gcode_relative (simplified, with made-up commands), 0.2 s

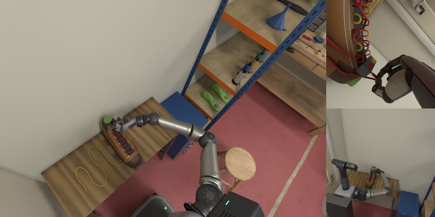R 617 -104 230, 93 35 -12, -36 93 -1, 0, tips 14 33 90, 16 45 91, 5 38 53, -8 36 47. Base. Camera 251 88 1043, 27 -46 -84, -68 -71 17

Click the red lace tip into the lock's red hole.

G4 P0
